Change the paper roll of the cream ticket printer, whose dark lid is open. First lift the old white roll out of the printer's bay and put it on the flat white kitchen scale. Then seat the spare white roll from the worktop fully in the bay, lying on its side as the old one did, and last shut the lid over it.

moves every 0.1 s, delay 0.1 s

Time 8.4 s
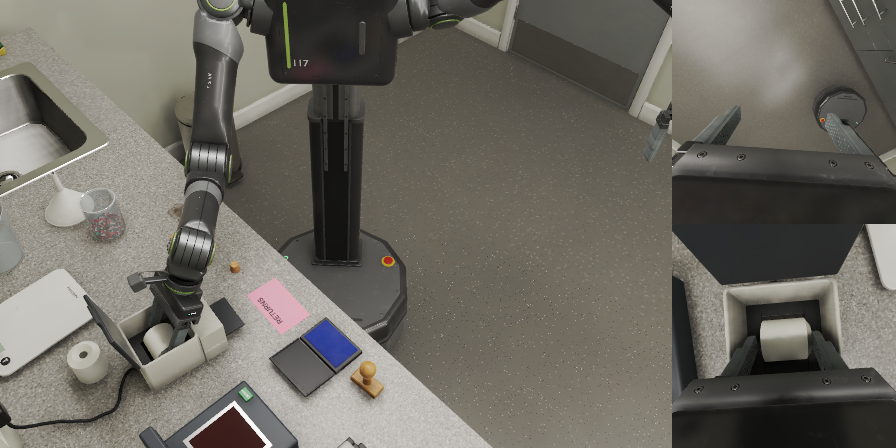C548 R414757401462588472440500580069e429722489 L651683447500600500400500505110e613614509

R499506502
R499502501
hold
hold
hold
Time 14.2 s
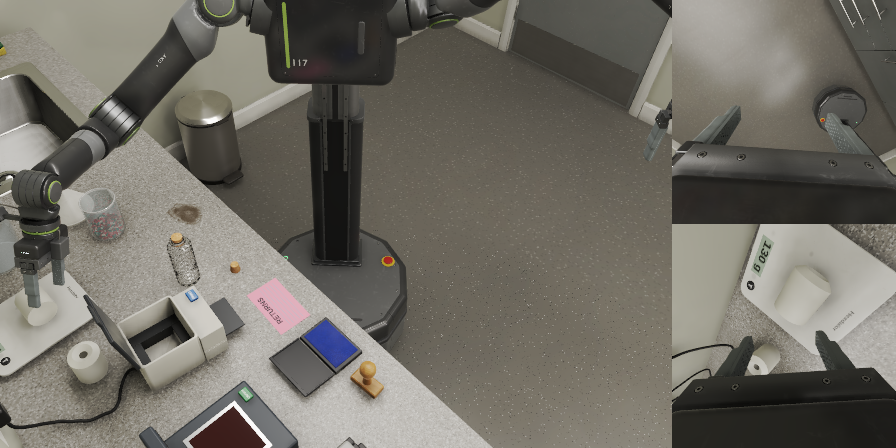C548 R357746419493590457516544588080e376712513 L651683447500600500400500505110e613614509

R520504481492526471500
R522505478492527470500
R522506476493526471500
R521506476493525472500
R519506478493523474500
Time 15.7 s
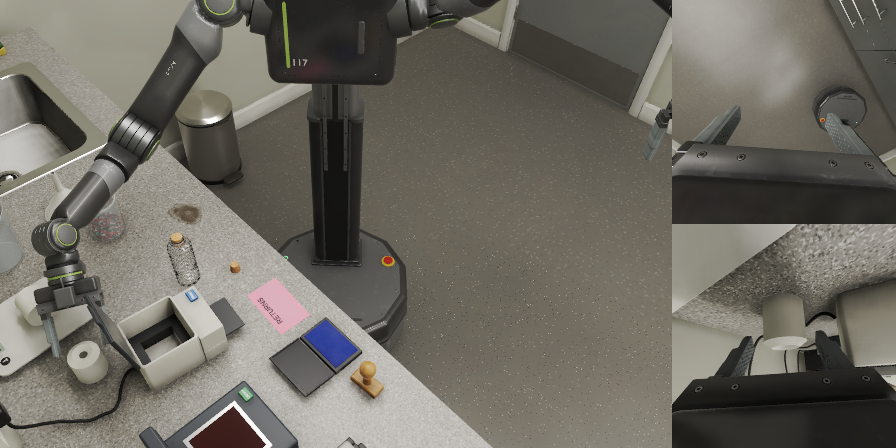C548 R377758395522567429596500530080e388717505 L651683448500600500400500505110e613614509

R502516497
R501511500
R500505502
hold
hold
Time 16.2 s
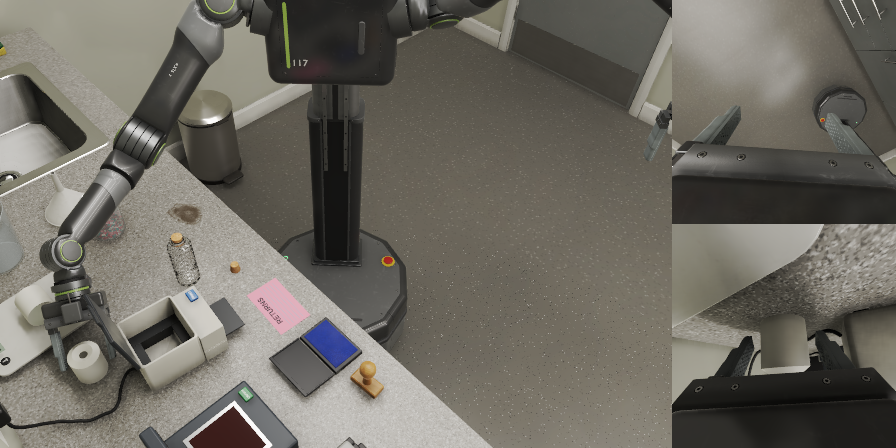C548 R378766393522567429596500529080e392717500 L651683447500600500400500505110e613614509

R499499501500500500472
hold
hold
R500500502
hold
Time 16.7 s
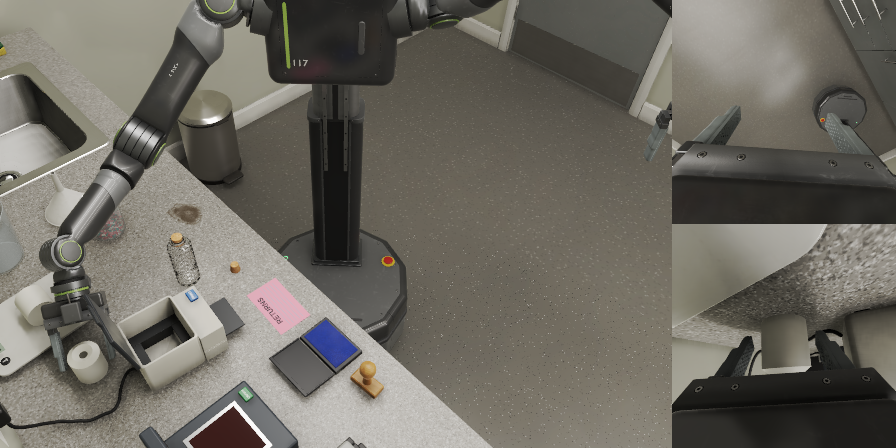C548 R378766393522567429596500529080e392716500 L651683447500600500400500505110e613614509

hold
hold
hold
hold
R500498502500500500504
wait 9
R500498502
hold
hold
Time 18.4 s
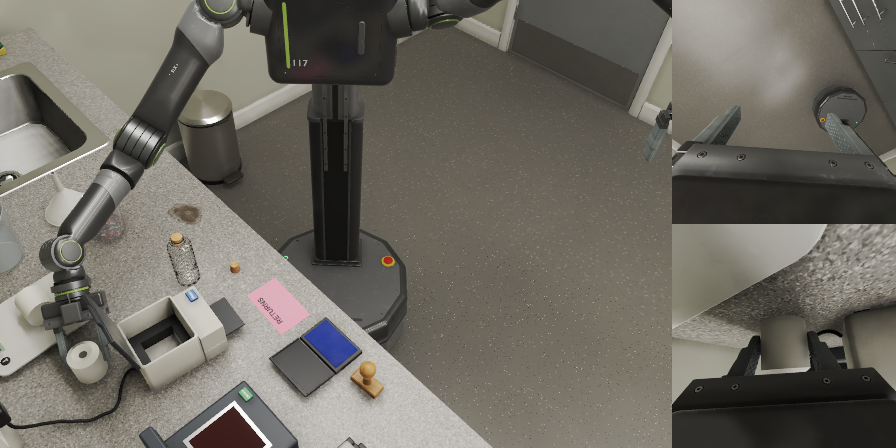C548 R378766393522567429596500529059e392716500 L651683447500600500400500505110e613614509

R498492509499501499500
R495485517498501500500
R493481527496495505500
R493477534493487512500
R498471531491478519500
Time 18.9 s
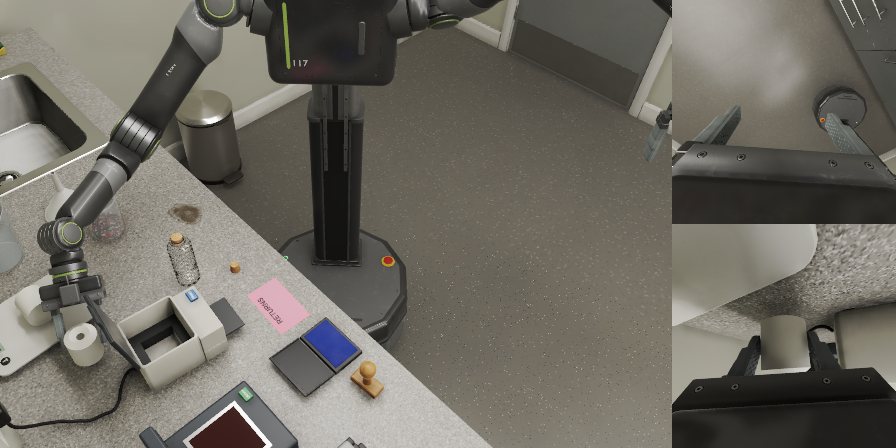C548 R376759402521565427594507534059e386720510 L651683447500600500400500505110e613614509

R504466524491470525500
R509466521491467528500
R514467520491466529500
R519469521491465528500
R523470522491465528500
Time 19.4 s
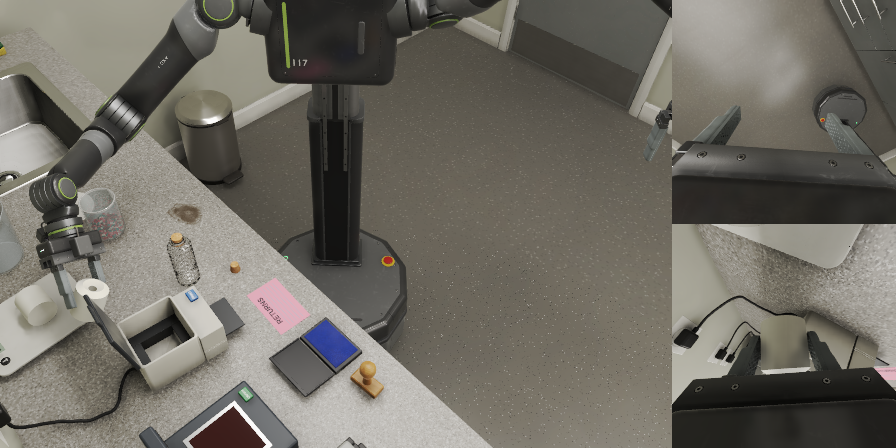C548 R380742415530566431546553571059e375718524 L651683447500600500400500505110e612615509

R526474521491465528500
R529477517491464527500
R531482507491464526500
R532488496491464526500
R534496485490464526500
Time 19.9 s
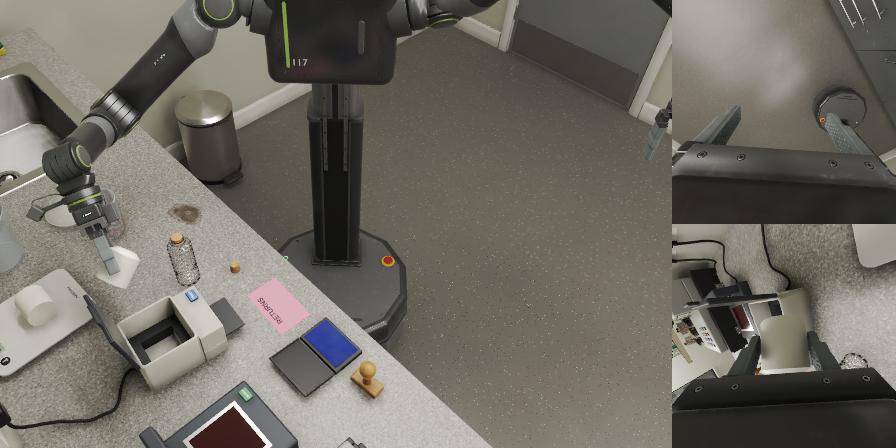C548 R395730422536573443463568563059e373716524 L651683448500600500400500505110e612614509

R534501477489465526500
R530503474489465525500
R525505474489464524500
R519505476489463524500
R513505480489463524500
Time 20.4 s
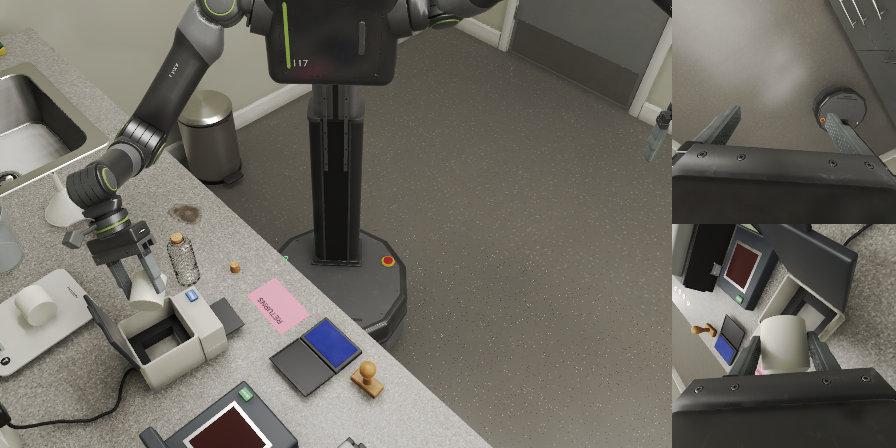C548 R412733408536580452409542504059e390719504 L651683447500600500400500505110e613614509

R508505483489465522500
R504505486490467520500
R501503489492473516500
R500502493494481512500
R499500497497490506500
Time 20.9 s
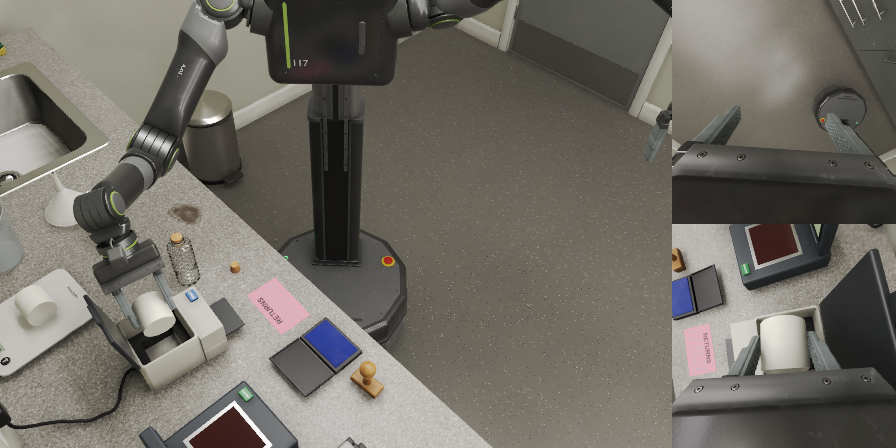C548 R416735399532585458417504445059e401715492 L651683447500600500400500505110e613614509

R499499501
R499499502499500500500
R499499502
hold
hold
hold
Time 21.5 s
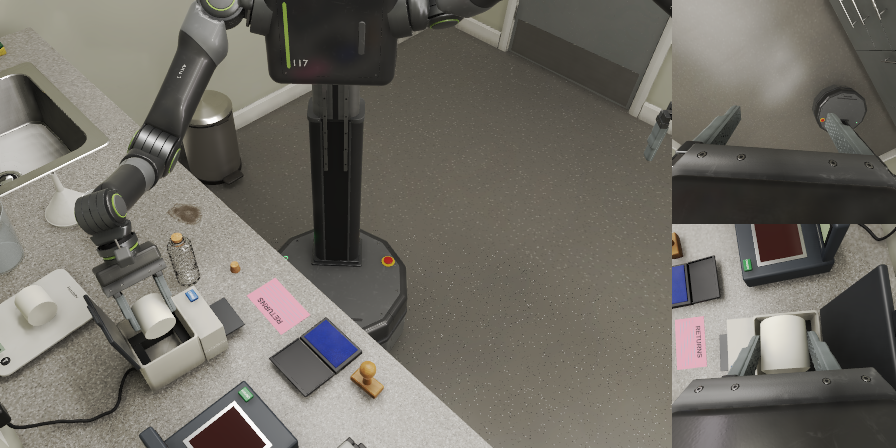C548 R416736399531585458420500440059e402714491 L651683447500600500400500505110e613614509

R498499501
hold
hold
R499499501
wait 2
R499512501
R499524501
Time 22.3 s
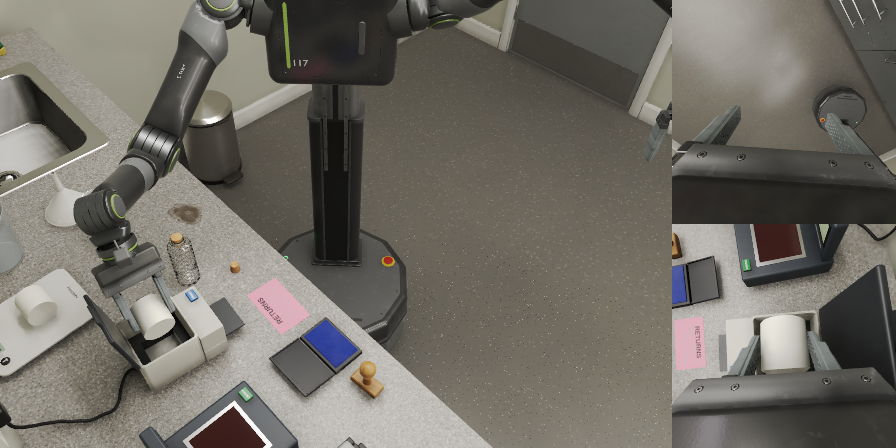C548 R415736399531585458420500440059e402714491 L651683447500600500400500505110e613614509

R499530501
R499529501
R499524501
R499517502
R499514502498500499500
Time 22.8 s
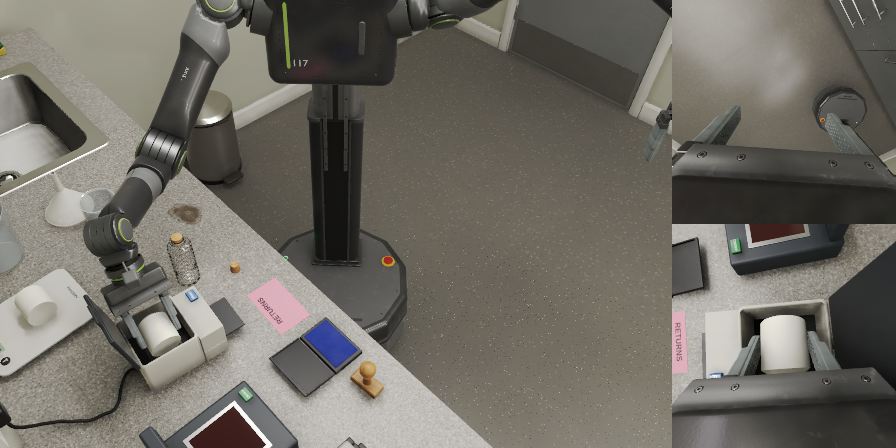C548 R415751398531585458420500440059e404718493 L651683447500600500400500505110e613614509

R499512502
R499510502498500498500
R499508502497500497500
R498507503497500498500
R498506503497500498510
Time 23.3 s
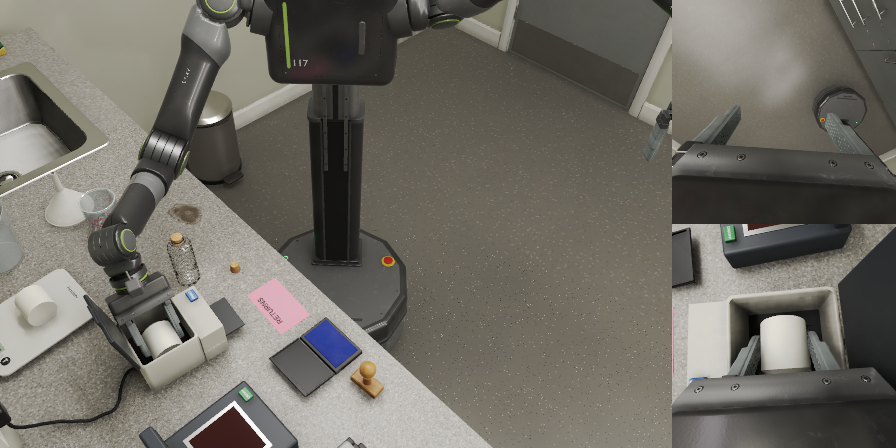C548 R415758398534583455420500440059e404721496 L651683447500600500400500505110e613614509

R499503502498500498507
hold
R499500501
hold
hold
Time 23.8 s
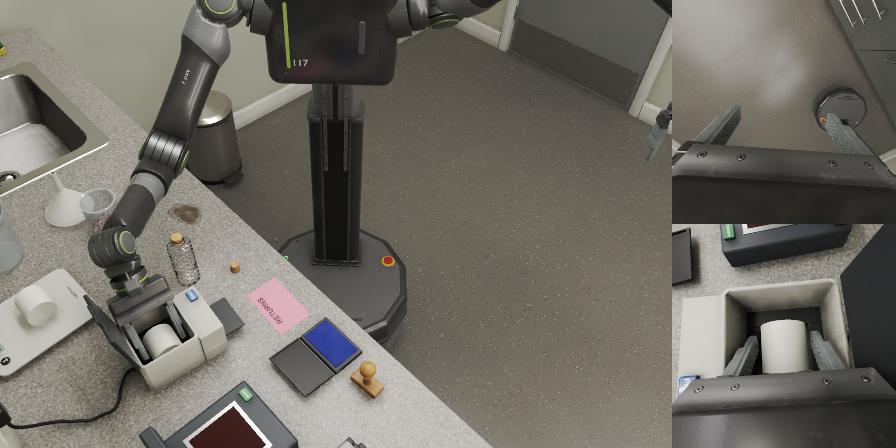C548 R415760399535581453420500440069e404722497 L651683447500600500400500505110e613614509

hold
hold
hold
R499490502
R498477503500499501500
R496462505499497503500
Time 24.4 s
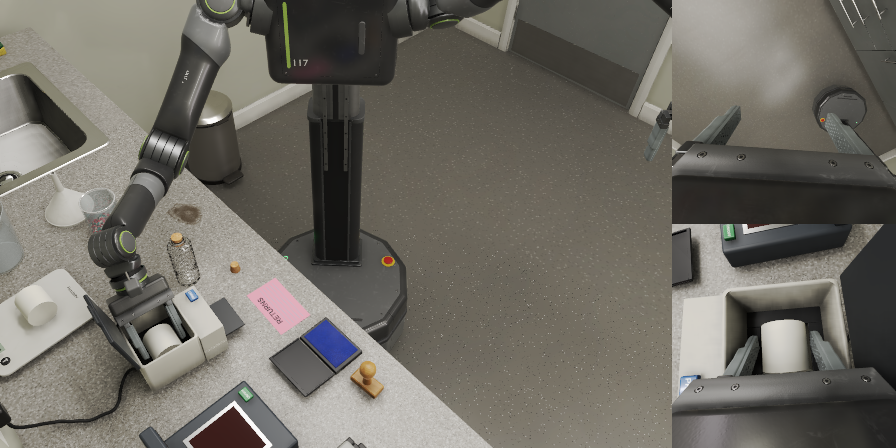C548 R415760399535581453420500440066e404722497 L651683447500600500400500505110e613614509

R494452507498495506500
R492455504498487515500
R491462501498478525500
R491468498498474530500
R491471496497474531500
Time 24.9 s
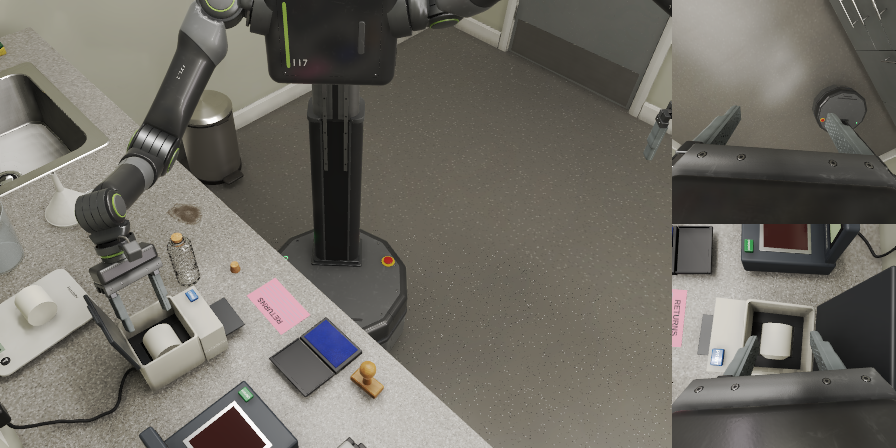C548 R412736400524587457436481426066e401715493 L651683448500600500400500505110e613614509

R491471496497474530500
R490471497498474530500
R489474496501475531500
R489478494505477531500
R489481493507478531500
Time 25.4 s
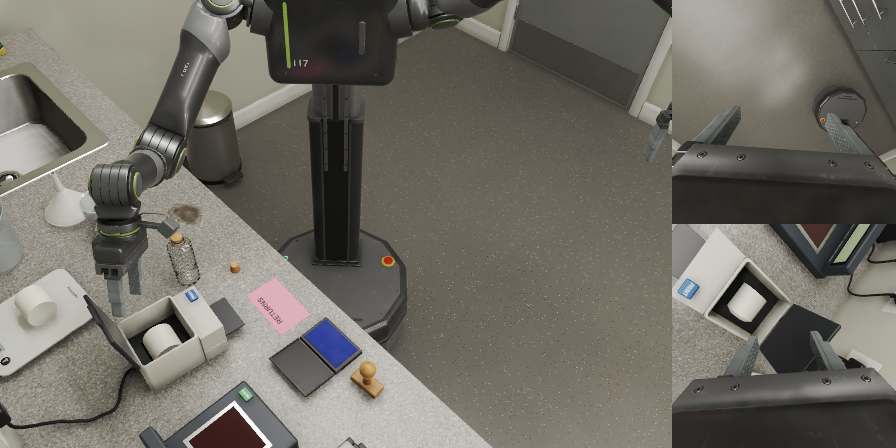C548 R407722398495591458493458410066e408709484 L651683447500600500400500505110e613614509

R489483492508480531500
R490484491509481530500
R491484492508482528500
R492487495506486522500
R493490497505490516500
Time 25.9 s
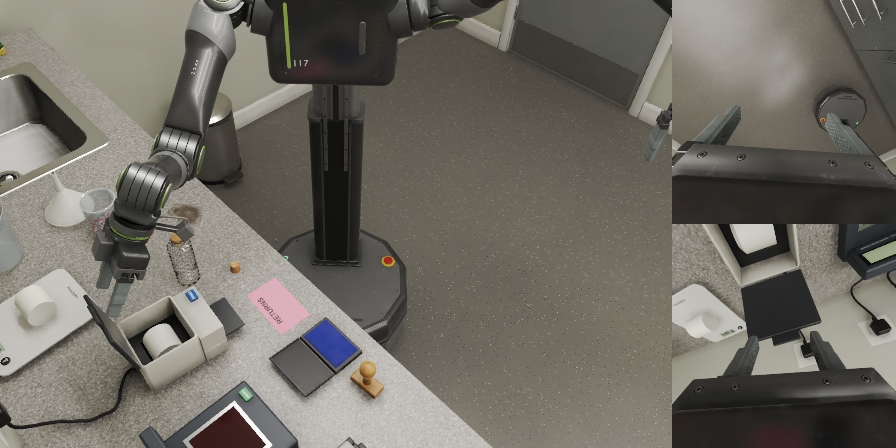C548 R402711392457582462551488415066e420703477 L651683447500600500400500505110e613614509

R496494499503495508500
hold
R499500501499500500500
hold
R497500500
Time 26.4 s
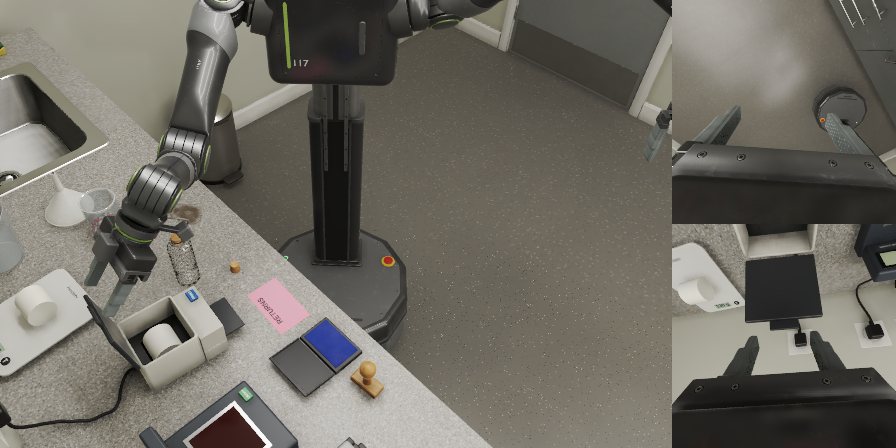C548 R400709391448576461560500420066e422703476 L651683447500600500400500505110e613614509

R486503492
R474507483
R472517481
R478524485
R497522499
